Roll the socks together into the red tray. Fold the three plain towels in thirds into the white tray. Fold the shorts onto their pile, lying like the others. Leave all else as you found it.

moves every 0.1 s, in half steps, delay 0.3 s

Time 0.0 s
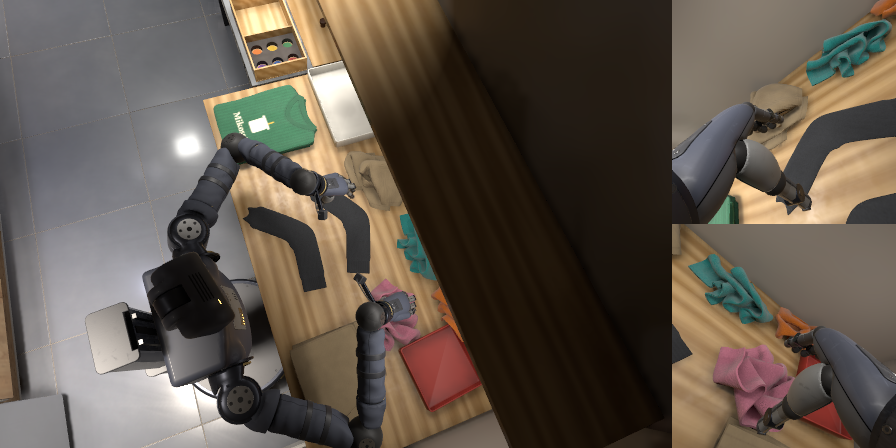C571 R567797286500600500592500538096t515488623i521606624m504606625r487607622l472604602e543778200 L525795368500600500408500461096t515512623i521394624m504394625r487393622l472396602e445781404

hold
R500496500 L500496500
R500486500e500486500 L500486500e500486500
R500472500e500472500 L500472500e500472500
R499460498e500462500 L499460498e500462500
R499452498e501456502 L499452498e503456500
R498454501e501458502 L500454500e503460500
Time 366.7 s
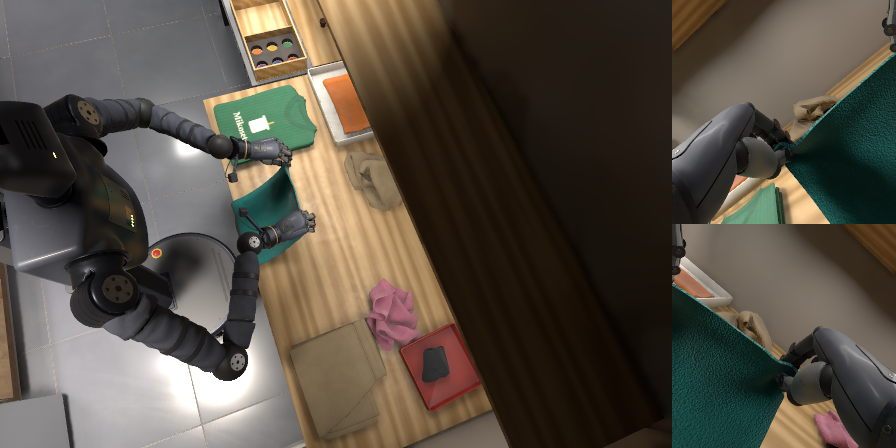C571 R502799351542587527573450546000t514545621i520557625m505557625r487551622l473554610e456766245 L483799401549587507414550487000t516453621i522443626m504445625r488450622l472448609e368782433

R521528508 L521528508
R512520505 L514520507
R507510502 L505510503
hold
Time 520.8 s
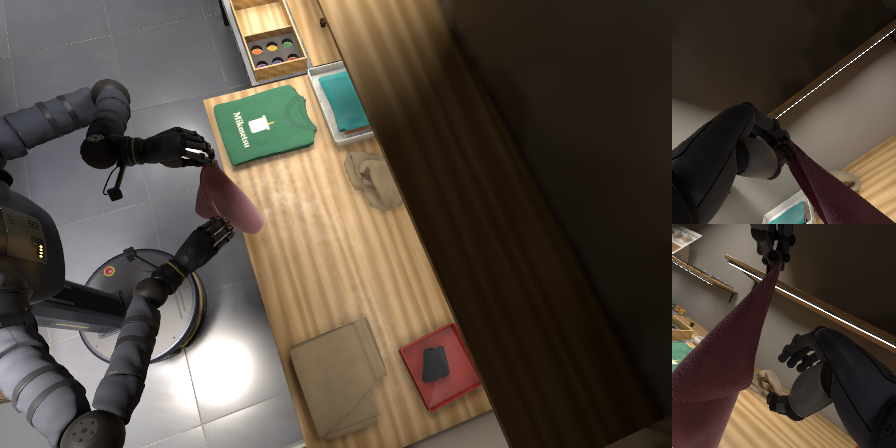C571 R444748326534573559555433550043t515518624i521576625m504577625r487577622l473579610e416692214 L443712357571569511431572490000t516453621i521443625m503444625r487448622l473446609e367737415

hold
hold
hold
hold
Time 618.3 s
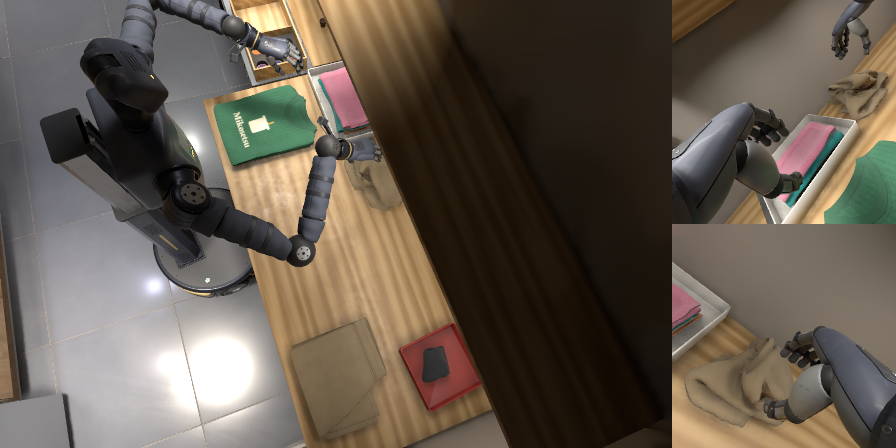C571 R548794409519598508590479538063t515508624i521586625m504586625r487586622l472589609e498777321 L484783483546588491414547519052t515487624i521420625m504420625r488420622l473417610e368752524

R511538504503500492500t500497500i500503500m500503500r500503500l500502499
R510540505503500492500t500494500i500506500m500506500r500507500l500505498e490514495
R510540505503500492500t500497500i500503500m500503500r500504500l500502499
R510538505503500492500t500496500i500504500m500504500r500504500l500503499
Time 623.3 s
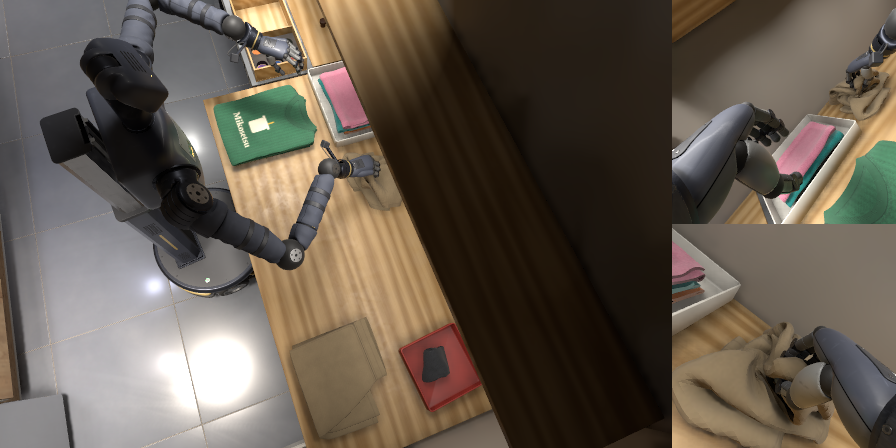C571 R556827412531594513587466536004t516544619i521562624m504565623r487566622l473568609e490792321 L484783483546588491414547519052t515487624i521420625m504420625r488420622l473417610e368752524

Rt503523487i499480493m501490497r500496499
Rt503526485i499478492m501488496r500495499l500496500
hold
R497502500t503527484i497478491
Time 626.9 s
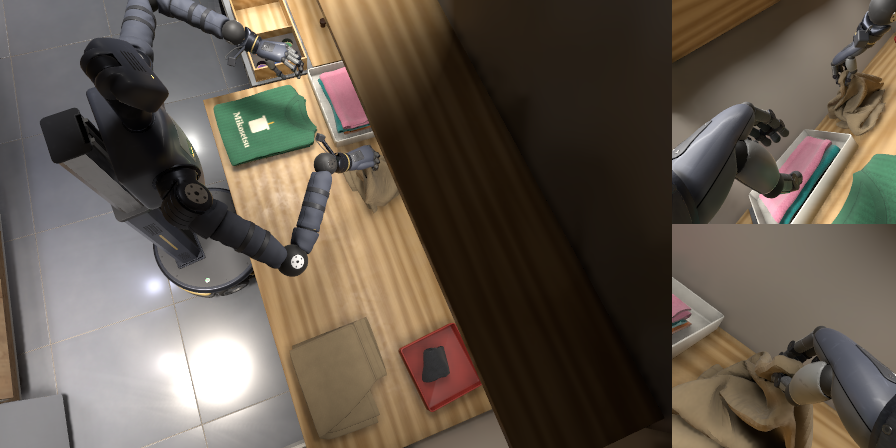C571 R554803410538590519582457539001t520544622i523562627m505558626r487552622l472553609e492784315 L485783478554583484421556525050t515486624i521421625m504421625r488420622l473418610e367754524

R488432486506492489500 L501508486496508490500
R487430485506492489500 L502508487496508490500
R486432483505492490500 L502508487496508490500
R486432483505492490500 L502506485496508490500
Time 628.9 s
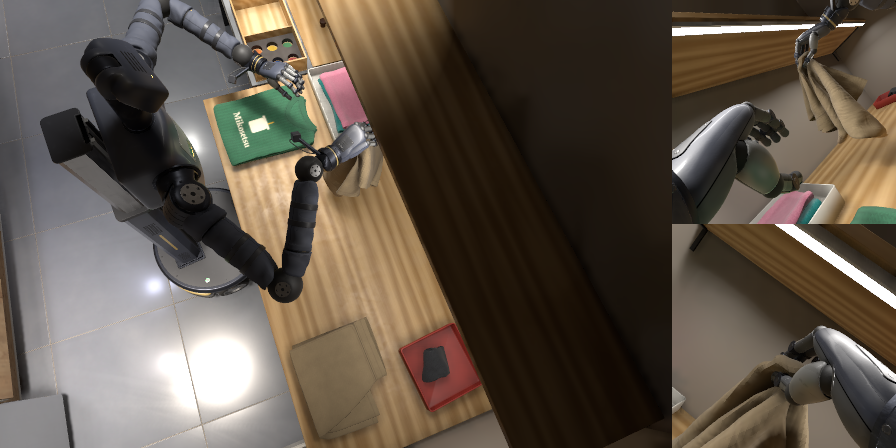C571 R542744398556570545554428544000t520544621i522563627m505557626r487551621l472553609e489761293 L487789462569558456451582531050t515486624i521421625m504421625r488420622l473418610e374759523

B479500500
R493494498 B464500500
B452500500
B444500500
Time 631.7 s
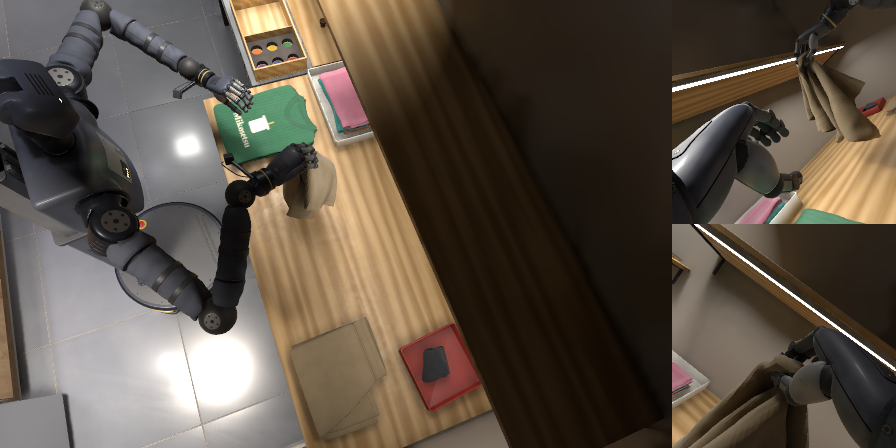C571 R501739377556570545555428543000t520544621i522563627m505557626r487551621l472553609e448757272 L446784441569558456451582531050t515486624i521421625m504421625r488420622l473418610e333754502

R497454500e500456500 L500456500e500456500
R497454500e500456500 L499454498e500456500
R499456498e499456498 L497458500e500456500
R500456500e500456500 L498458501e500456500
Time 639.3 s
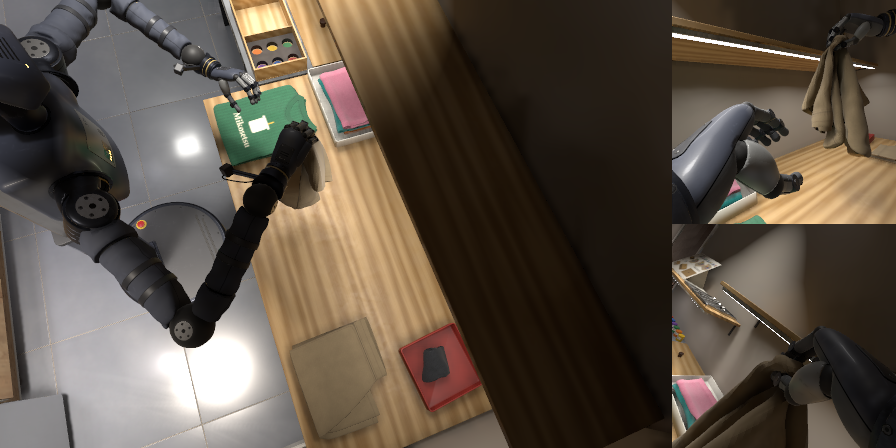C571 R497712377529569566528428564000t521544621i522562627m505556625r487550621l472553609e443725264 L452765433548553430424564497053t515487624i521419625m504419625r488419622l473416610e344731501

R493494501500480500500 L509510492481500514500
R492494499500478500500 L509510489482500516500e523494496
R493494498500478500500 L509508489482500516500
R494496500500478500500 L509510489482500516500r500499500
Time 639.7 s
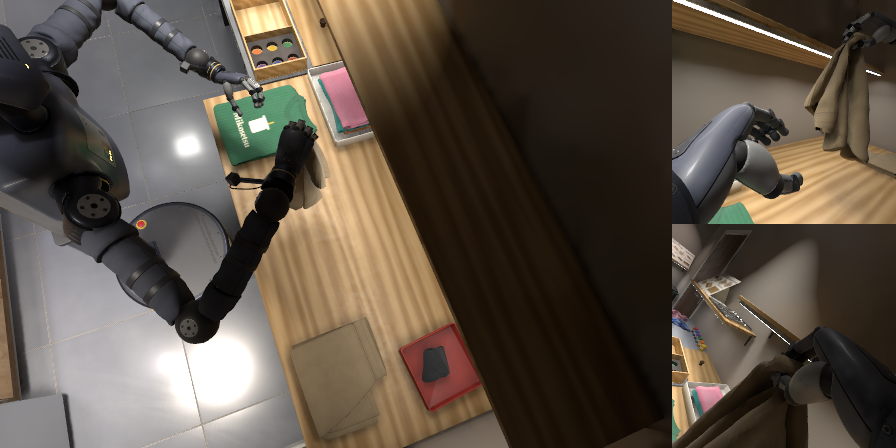C571 R495711377518569570518428567000t522545621i522562627m505556625r487550621l472553609e444727266 L454767431542547422417554488054t515488624i521419625m504418625r488418622l472416610e348731500

R494498500500478500500 L509510489480500517500
R494496500500480500500l500499500 L509508489481500514500t501501500i500499500m500499500
R494494500500480500500 L509510489481500514500
R493496501500480500500 L508510488482500516500r500499500l500499500
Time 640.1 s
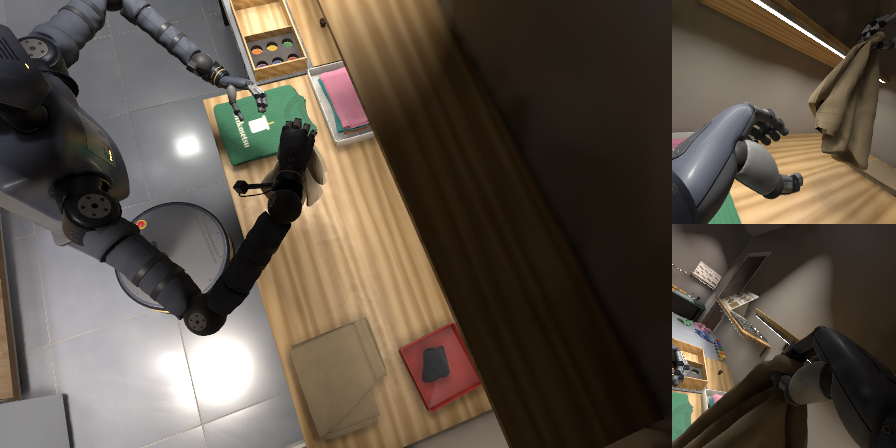C571 R493710377507569572507428569000t522545621i522562627m505556625r487550621l472553609e447731271 L456768428536541416411542482055t514488624i521418625m504418625r488418622l472415610e353730500

R494496500499480498500e516498521 L509510489482502516500
R494494500499480498500 L509510489482500516500t500501500
R494494500500478500500 L509510489482500516500
R493496501500478500500 L509510489480500517500i500499500m500499500
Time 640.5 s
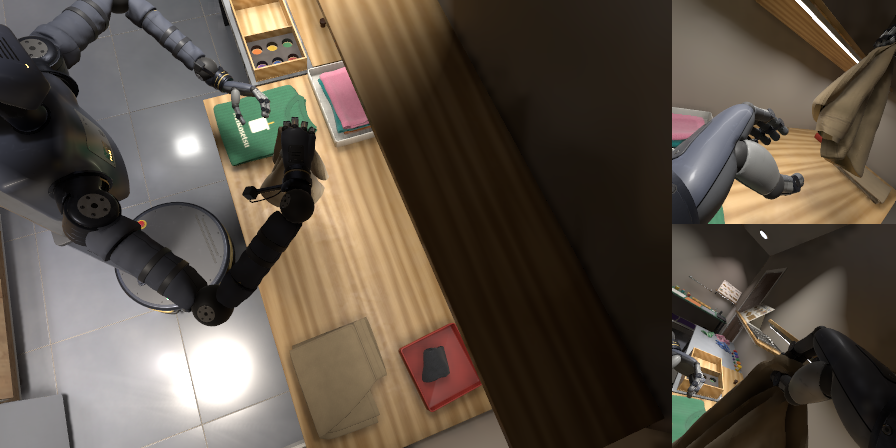C571 R492710377496569572496428569000t522545621i522562627m505555625r487550621l472552609e450733276 L458770426532532411407529477056t515489624i521417625m504417625r488417622l472415610e357731498

R496496501500480500500 L509510489480500517500
R496496501500480500500 L508510488481500514500
R494496500500478500500 L509510489481500514500
R493496501500478500500 L508510488482500516500t500501500m500499500r500499500l500499500
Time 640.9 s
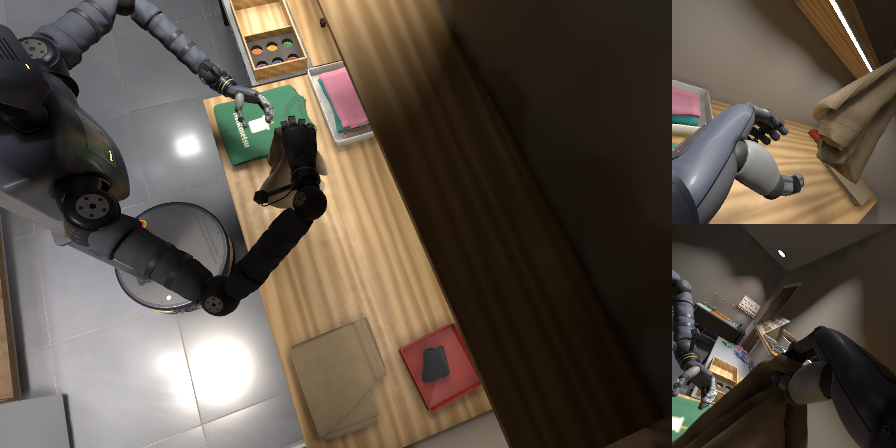C571 R490709377485569570485428568000t522545621i522562627m505555625r487550621l472552609e454733281 L460772423528522407404513474057t515489624i521417625m504417625r488416622l472414610e362731497

R493496501500480500500 L509510489482500516500
R493496501500480500500 L508510488482500516500e525496489
R494494500500480500500 L506510489483500514500
R496496501499482498500 L508508491485502513500i500499500
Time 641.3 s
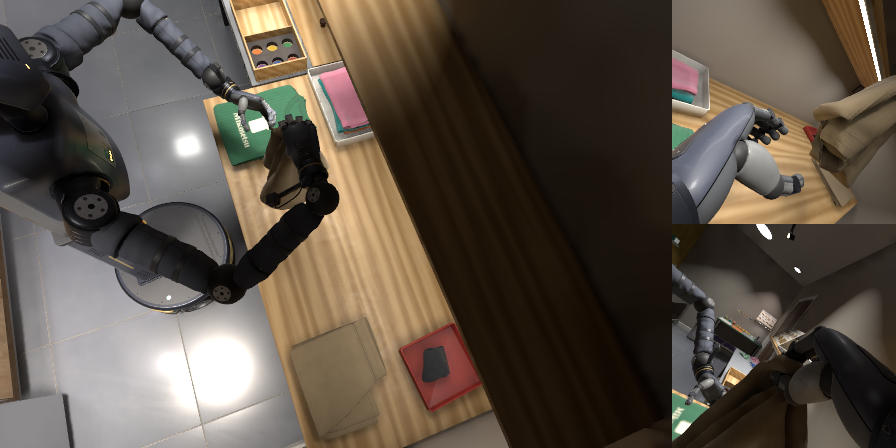C571 R489709377474569567475428564000t522545621i522562627m505555625r487550621l472552609e457733288 L462774420527512404404499473058t515490624i521417625m504416625r488416622l472414610e366732495

R496496501499488498500 L505508493488500511500
R496498501498492501500 L503502495491500505500
hold
R499498498500498500500 L499500498498500501500
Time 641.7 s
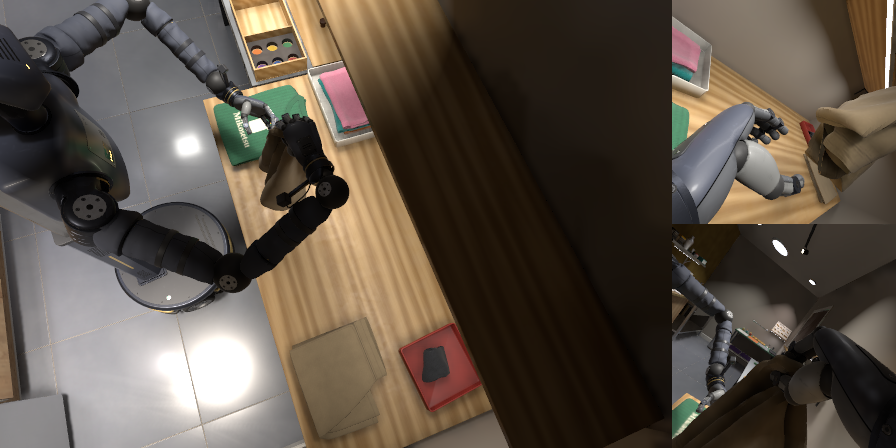C571 R488708377465569563466428560000t522545621i521562627m505555625r487550621l472552609e460732295 L464776418525502403404485475059t515490624i521416625m504416625r488416622l472413610e371731493

R500498500
hold
hold
hold
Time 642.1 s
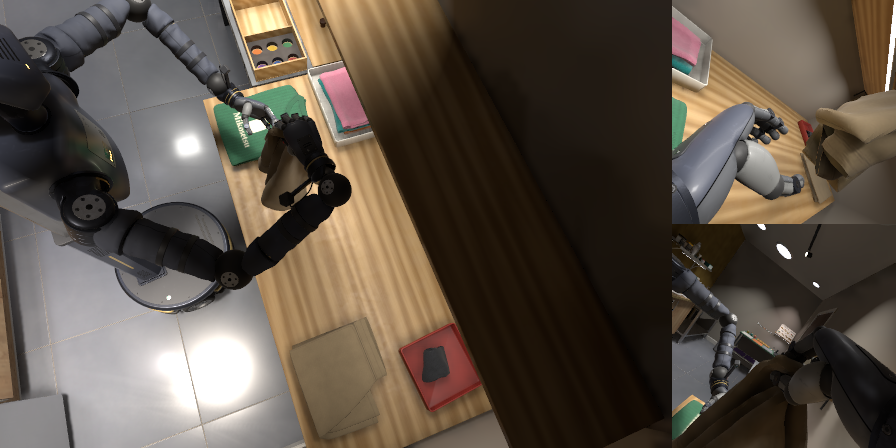C571 R487708377463569562465428560000t522545621i521562627m505555625r487550621l472552609e461732297 L464776418525500403405483475059t515490624i521416625m504416625r488416622l472413610e372732492

hold
hold
hold
hold
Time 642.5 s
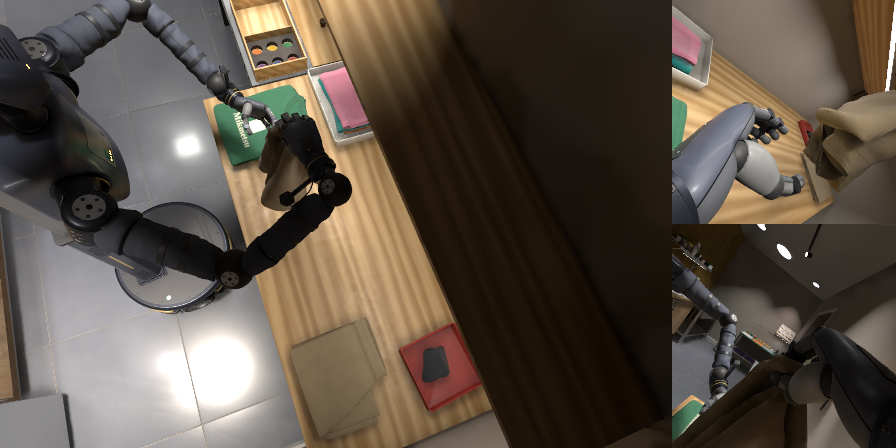C571 R487708377463569562465428560000t522545621i521562627m505555625r487550621l472552609e461731297 L464776418525500403405483475059t515490624i521416625m504416625r488416622l472413610e372732492

hold
L500500494498500504500
L504502489495502507500i500501500m500501500l500501500
L505504482491504511500
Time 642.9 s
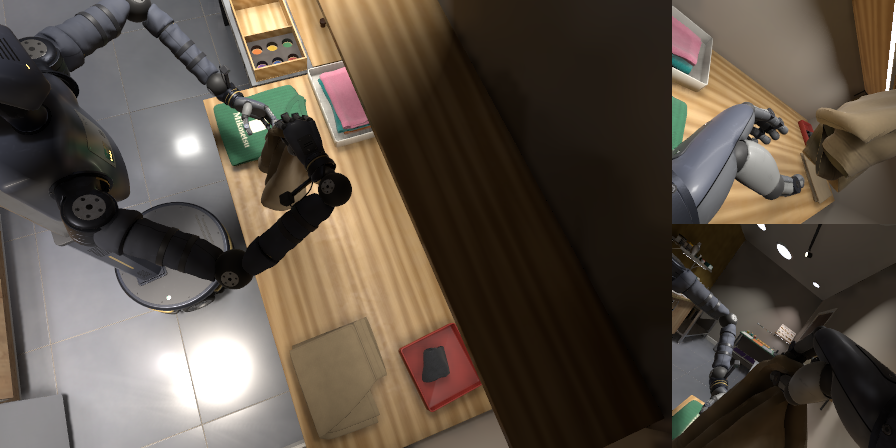C571 R487708377463569562465428560000t522545621i521562627m505555625r487550621l472552609e461732297 L464776418525500403405483475059t515490624i521416625m504416625r488416622l472413610e372732492

L507506475489504515500t500498500m501500500r500501500
L509506468487504519500t500499500i500501500m500501500
L509508465486504520500t500498500m500500501r500502500l500501500
L511508467486504520500t500494500i500503500m500502500
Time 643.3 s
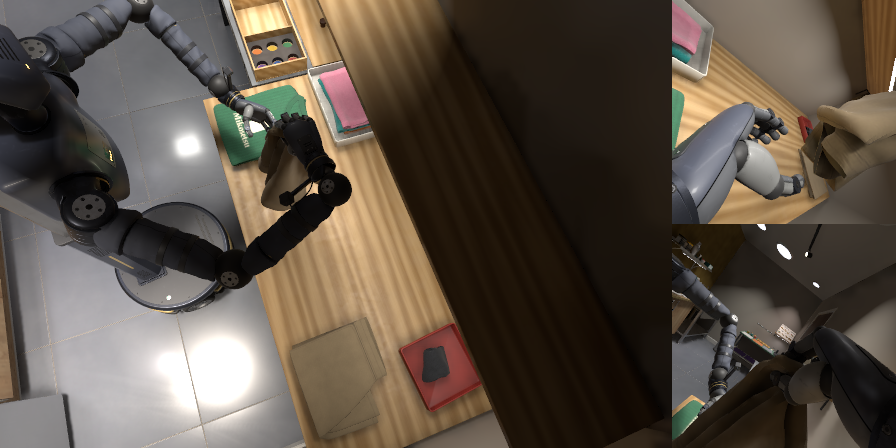C571 R487708377463569562465428560000t523545621i521562627m505555625r487550621l472552609e461732297 L465777415524497403406475478059t515490624i521417625m504417625r488416622l472414610e374731491

L511508467484504522500t500499500i500501500m500501500l500502500
L509508465484504522500t500494500i500503500m500502500r500501500
L509510465486504520500t499500500i500501500m500501500r500501500
L511508470487504519500t500501500m500501500r500501500
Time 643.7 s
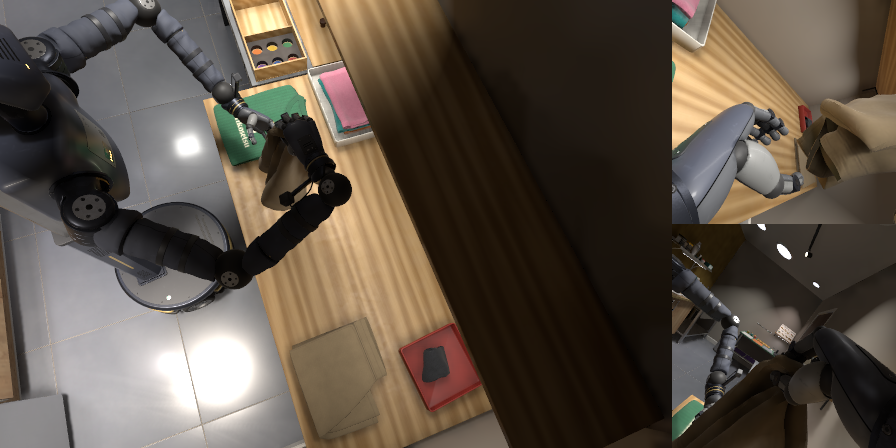C571 R487708377463569562465428560000t523545621i521562627m505555625r487550621l472552609e461732297 L468778408522489403410460484053t515486624i521418625m504417625r488417622l472415610e380731487

L509506471489504518500m500501500r500501500
L506504479491502514500
L502502485492502509500
L500502494497500505500
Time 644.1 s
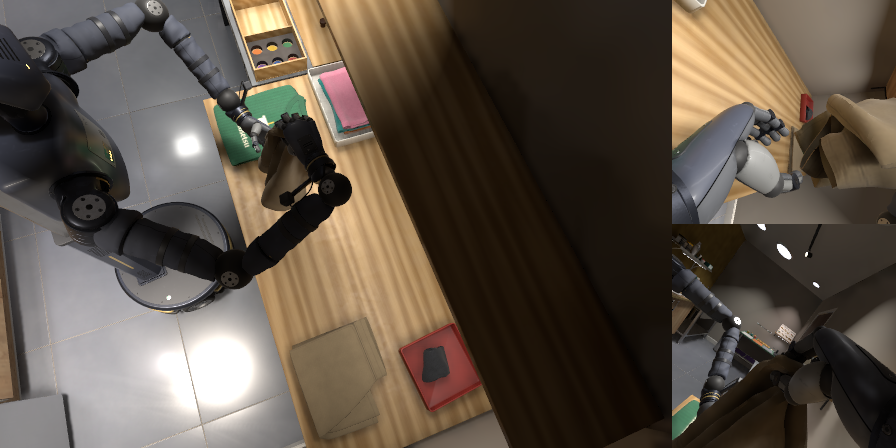C571 R487708377463569562465428560000t523545621i521562627m505555625r487550621l472552609e461732297 L470780401521482404417445492051t515486624i521420625m504419625r488418622l472417610e386730482

hold
hold
hold
hold
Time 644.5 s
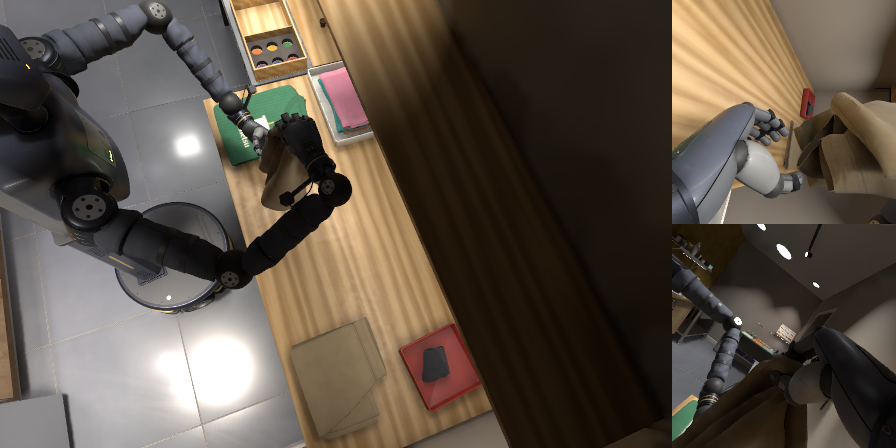C571 R487708377463569562465428560000t523545621i521562627m505555625r487550621l472552609e461732297 L471780398522479405420440495052t515487624i521420625m504419625r488419622l472417610e389729480

hold
hold
L500500494498500501500
L502500487497502503500
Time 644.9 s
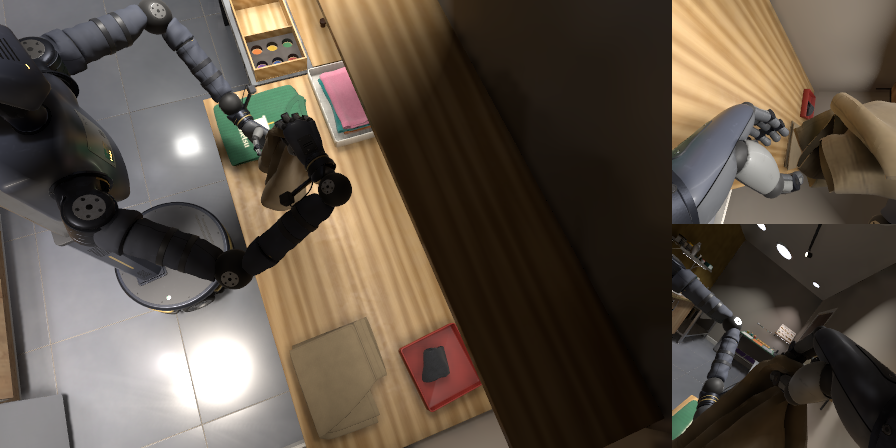C571 R487708377463569562465428560000t523545621i521562627m505555625r487550621l472552609e461732297 L471780398522479405420440495052t515487624i521420625m504419625r488419622l472417610e389729480

L504498478497504505500e520490483
L508498472495504507500t500499500i500501500r500501500l500501500e521490479
L508498467494504508500m500501500e520498477
L507498465492504509500r500501500l500501500e520498477
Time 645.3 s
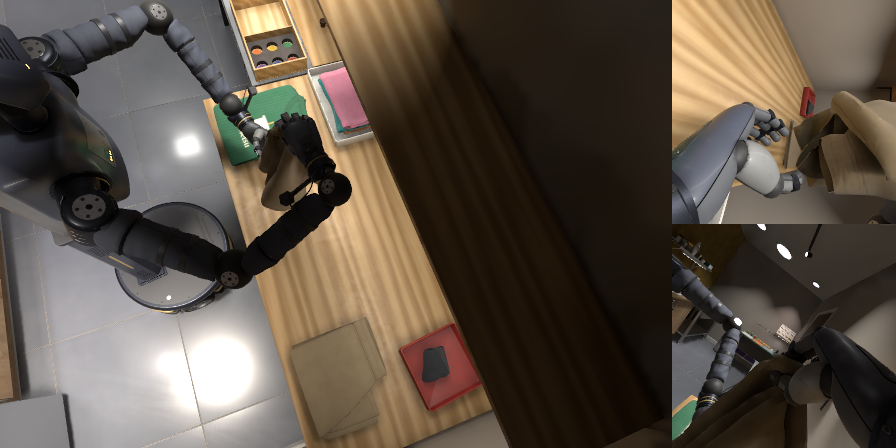C571 R487708377463569562465428560000t523545621i521562627m505555625r487550621l472552609e461732297 L471780396521478405421439497052t515487624i521420625m504419625r488419622l472417610e390730479

L507498465494502508500t500494500i500503500m500502500e520498477
L508496467495502507500t500500501i500501500m500501500r500502500l500502500e517498480
L507494465498502504500t500493500i500504500m500502500
L507492465t500499500i500502500m500503500r500503500
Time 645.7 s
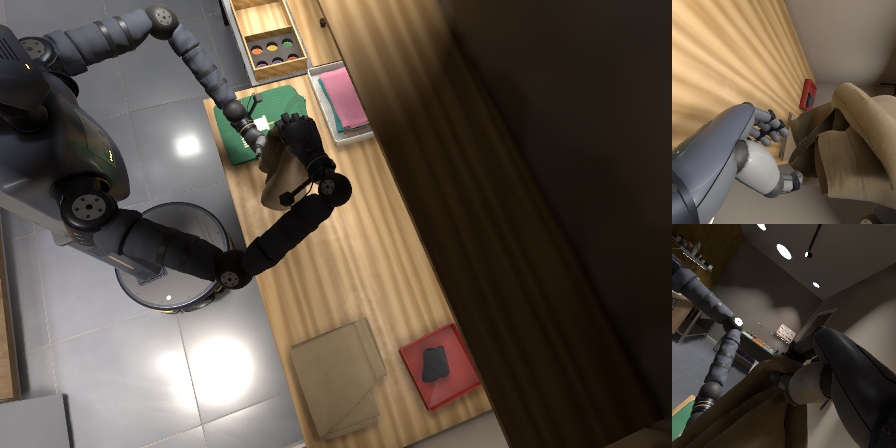C571 R487708377463569562465428560000t523545621i521562627m505555625r487550621l472552609e461731297 L473780389520475405425434502050t515486624i521421625m504420625r488420622l472418610e395728474

L504490468t500492499i500504500l500502500
L503490470t500501500i500501500m500502500r500502500
L503492479l500502500
L502494487
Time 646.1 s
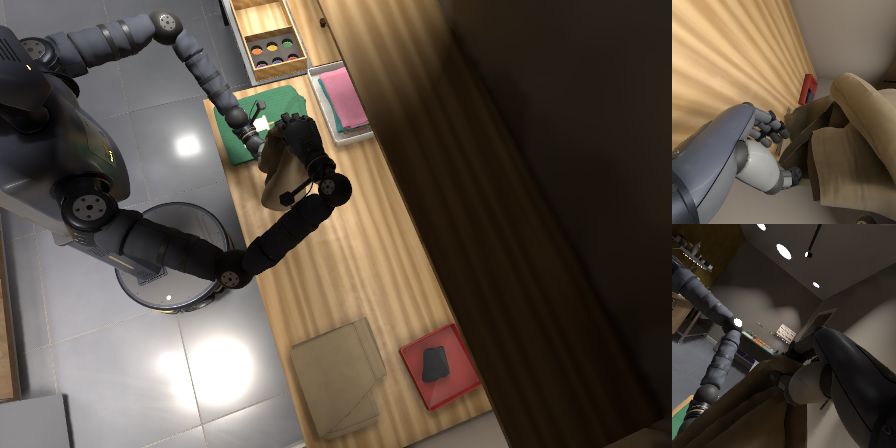C571 R487708377463569562465428560000t523545621i521562627m505555625r487550621l472552609e461732297 L475779382519474405427432504042t515481624i521424625m504423625r488422622l472420610e398729470

L500498494
hold
L499500498
hold
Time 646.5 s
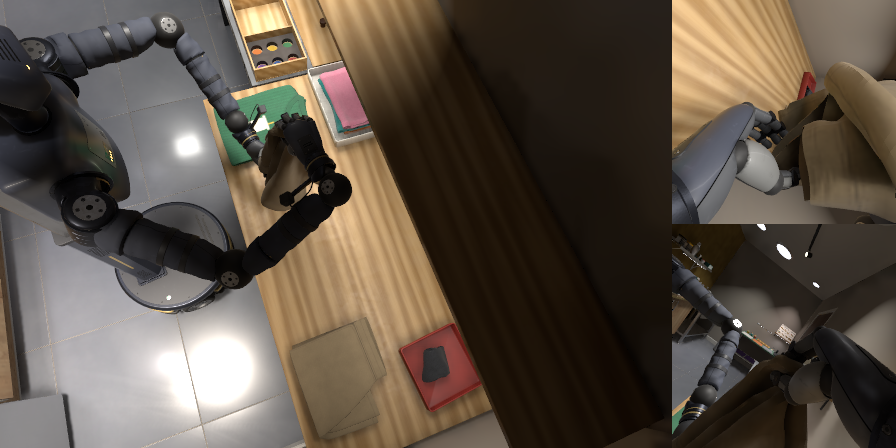C571 R487708377463569562465428560000t523545621i521562627m505555625r487550621l472552609e461732297 L476777378519474405427432504042t515481624i521425625m504424625r488423622l472422610e399730468

hold
hold
hold
L498498501
hold
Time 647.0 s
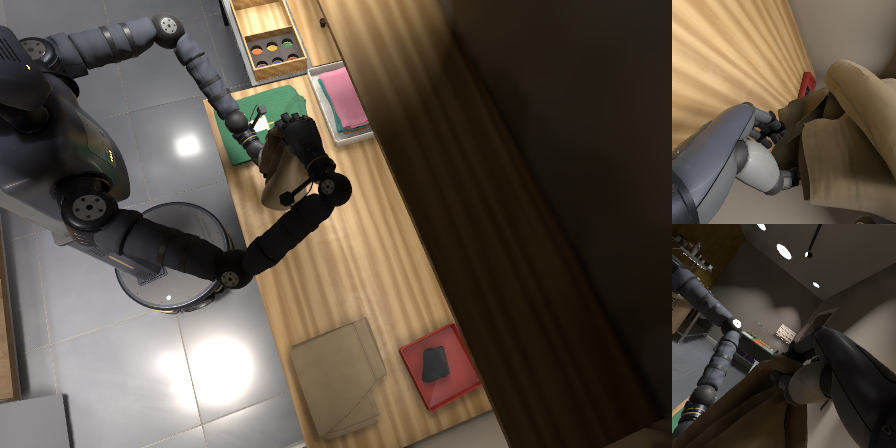C571 R487708377463569562465428560000t523545621i521562627m505555625r487550621l472552609e461732297 L476777377519474405427432504042t515482624i521425625m504424625r488423622l472422610e399730468

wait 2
Lt500498500i500501500m500501500r500502500l500501500
Lt500493499i500504499m500502499
L500500500t500499500i500501500m500501500r500504500l500504500
Lt501488498i500507499m500504499r500506500l500507500
L500500497t502475493i500513497m500507498r500506500
Lt503466487i500519495m500511497r500505500l500504500
Lt503470486i499518494m500511497r500505500l500504500
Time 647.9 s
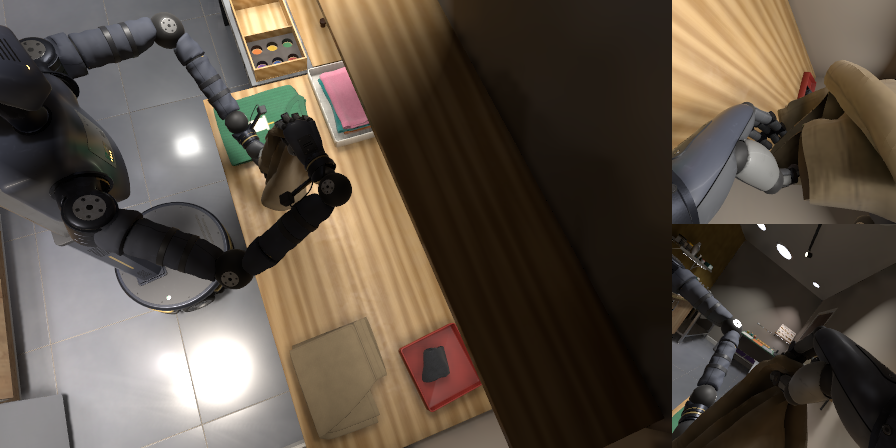C571 R487708377463569562465428560000t523545621i521562627m505555625r487550621l472552609e461732297 L476777378519474405427432504036t515478624i521427625m504426625r488427622l472425610e399730468

Lt502485493i499511497m500508499r500505500l500506500
Lt502486494i499514496m500506500r500505500l500506500
L499500498t503488495m500505500r500505500l500505500
L500500497t503482491i500519493m500507498r500505500l500505500
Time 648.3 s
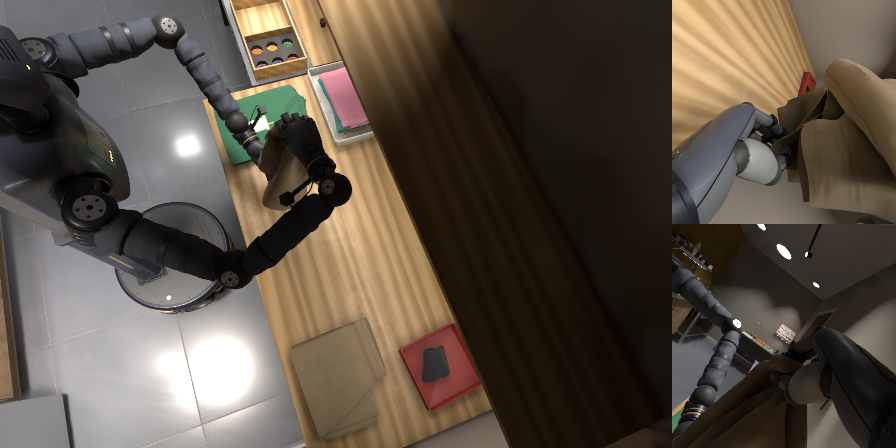C571 R487708377463569562465428560000t523545621i521562627m505555625r487550621l472552609e461732297 L476777377519474405427432504000t516452616i520439623m504438622r488434622l472431610e399730468

Lt503483491i500519493r500504500
Lt503486493i500517494m500506498r500504500l501503500
L499498498t502487494i499517494m501505499l501503500
Lt503479489i499521492m501507498
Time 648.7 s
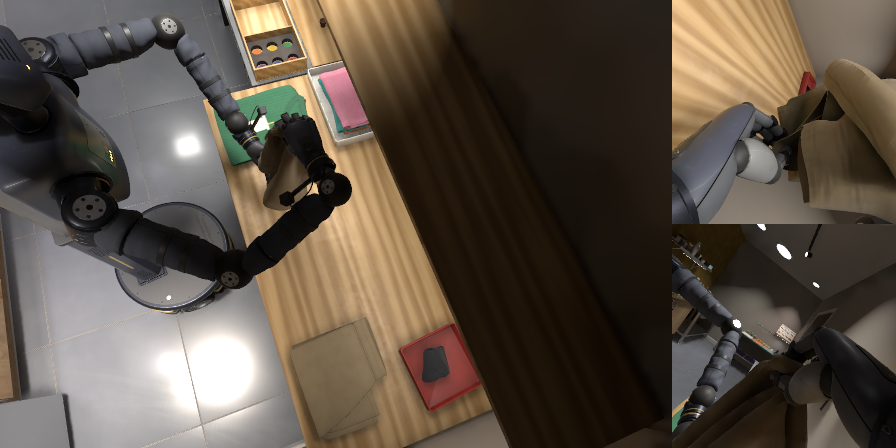C571 R487708377463569562465428560000t523545621i521562627m505555625r487550621l472552609e461732297 L476777377519474405427432504000t516451618i521439624m504441623r488440622l472438610e399730468

Lt503478487i499522491m501508497r500501500
L500500500t503477487i499523491r500502500l500502499
L502500499t503476486i497524490m500509496
Lr500502500l500502500
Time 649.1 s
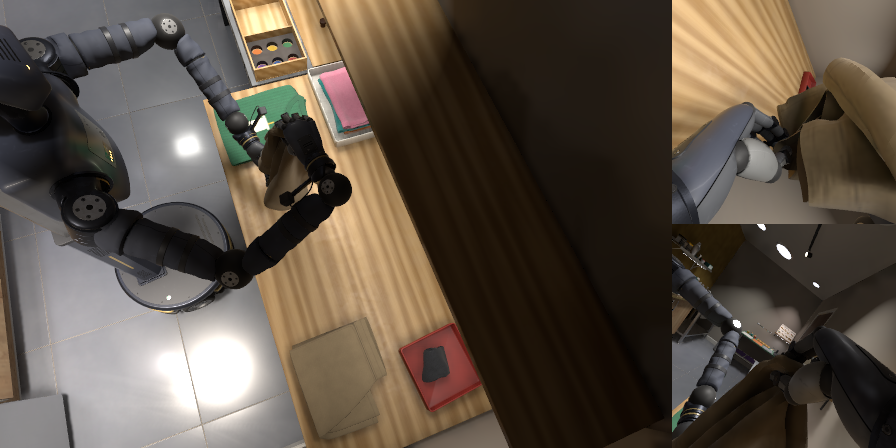C571 R487708377463569562465428560000t523545621i521562627m505555625r487550621l472552609e461732297 L476777377519474405427432504000t517452619i522439625m504442624r488443622l473442610e399730468

Lt502476486m500509497r500502500l500502500
Li490517492m501510497r500503500l500502500
Lt504477486i490516493l500502500
Li492519491m501511495
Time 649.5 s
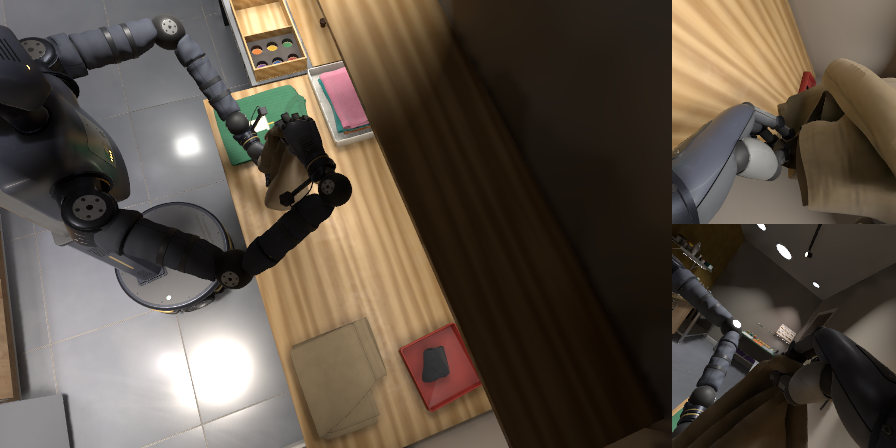C571 R487708377463569562465428560000t523545621i521562627m505555625r487550621l472552609e461732297 L476777376519474405427432504000t516449618i530446624m503443623r488446622l473444609e399730467

L499500498i498523489m502514493r500501499l500501500
Lt509478486i498524489l500501500
Lr500501500l500501500
hold
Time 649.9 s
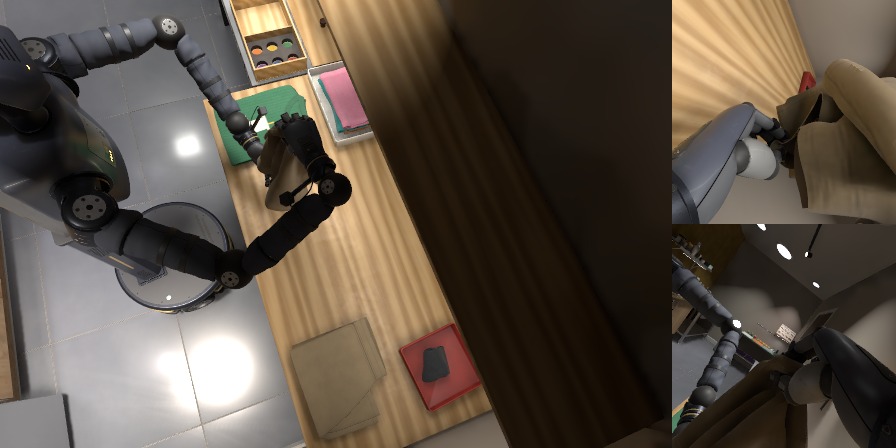C571 R487708377463569562465428560000t523545621i521562627m505555625r487550621l472552609e461732297 L476777376519474405427432504000t511447617i523443625m502440627r488448622l473446609e399730467

hold
hold
hold
hold
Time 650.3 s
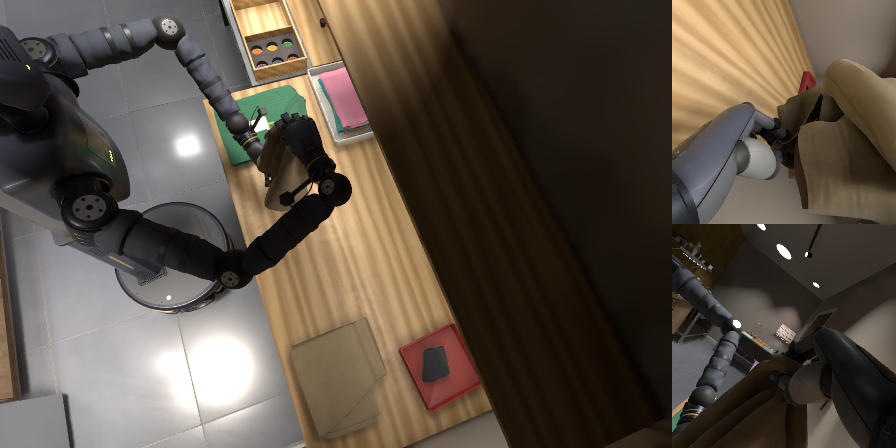C571 R487708377463569562465428560000t523545621i521562627m505555625r487550621l472552609e461732297 L476777376519474405427432504000t512447618i523444625m503440627r488449622l473447609e399731467

hold
hold
hold
hold
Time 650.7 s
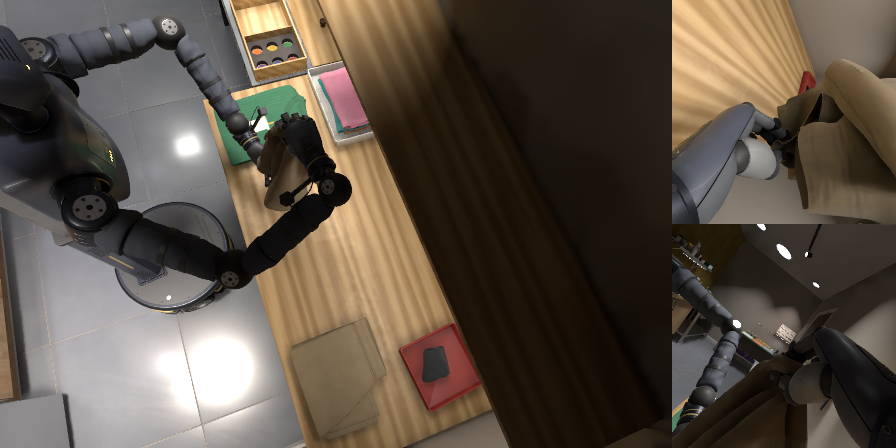C571 R487708377463569562465428560000t523545621i521562627m505555625r487550621l472552609e461732297 L476777376519474405427432504000t512447618i523444625m503440627r488449622l473447609e399731467

hold
hold
hold
hold
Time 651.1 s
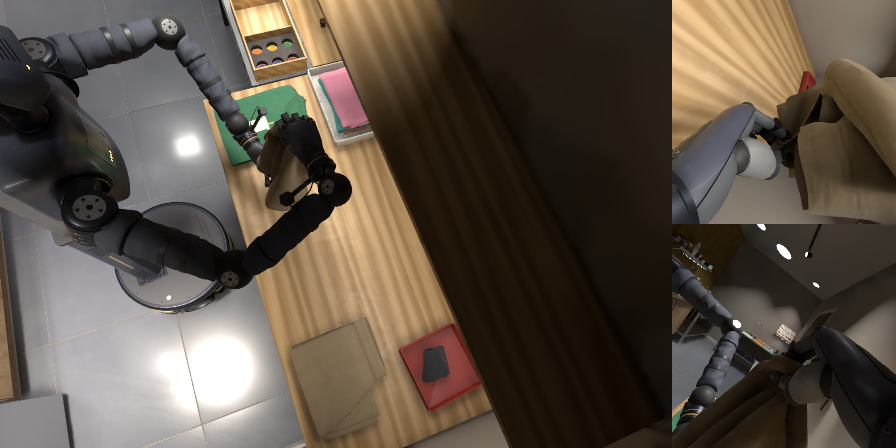C571 R487708377463569562465428560000t523545621i521562627m505555625r487550621l472552609e461732297 L476777376519474405427432504000t512447618i523444625m503440627r488449622l473447609e399731467

hold
hold
R499500496 L497492505503500497500
R501502492500502500500 L493484514506500492500
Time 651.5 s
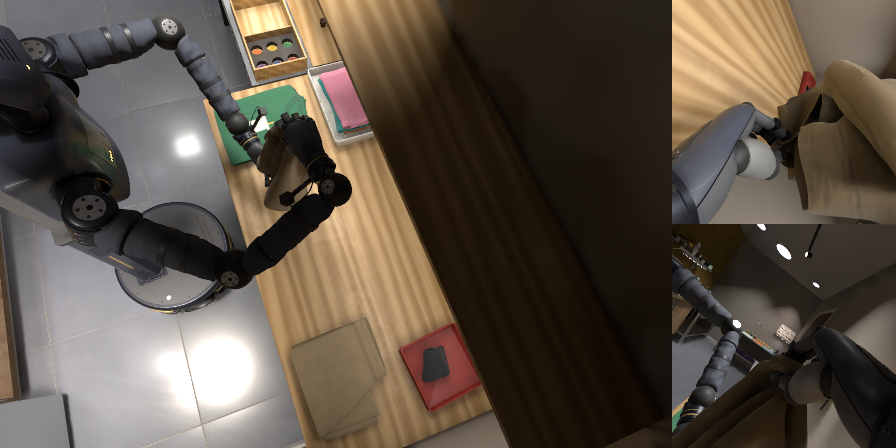C571 R487708377463569562465428560000t523545621i521562627m505555625r487550621l472552609e461732297 L476777376519474405427432504000t512447618i523444625m503440627r488449622l473447609e399731467

R502504485502506499500e492500478 L490474522511502485500
R504506480502506499500 L487466527514502483500
R504508478501508502500 L484456530518502479500
R504512478501508502500 L484454533519502476500
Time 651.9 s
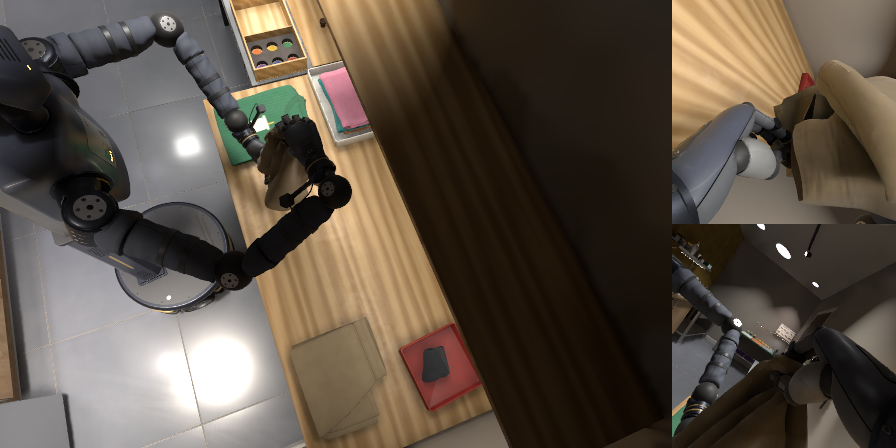C571 R488709376464569562465428560000t523545621i521562627m505555625r487550621l472552609e461732296 L475775378518477405424435501000t512447618i523444625m503440627r488449622l473447609e398730469

R506510476500508500500 L486452533519502476500
R504512478500508500500 L487450530519504476500
R504512478503508500500 L487450530521504476500
R504512478503508500500 L488448529521504476500
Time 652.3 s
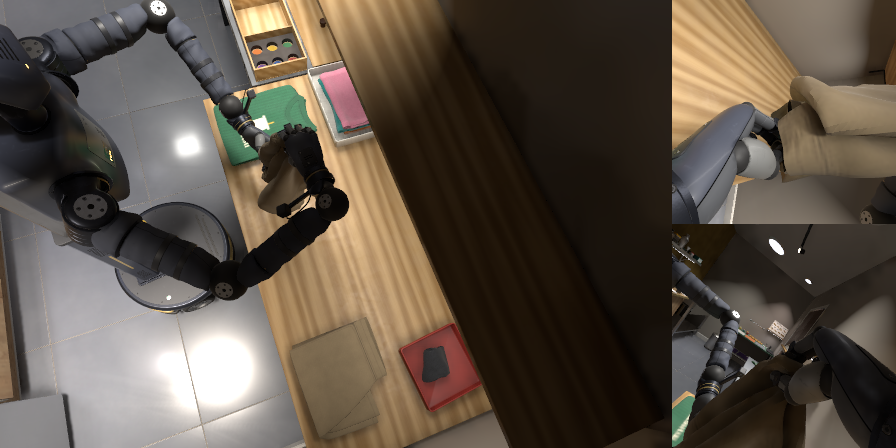C571 R489711371467568565469427561000t522545621i521562627m505555625r487550621l472552609e458733291 L472767385514487402415448495000t512447618i523444625m503440627r488449622l473447609e393725477

R504512478500508500500 L488448526520506477500
R504512480500506500500 L490448525520506477500
R504512480501508502500 L490450522520506477500
R503512482501508502500 L492450521520506477500
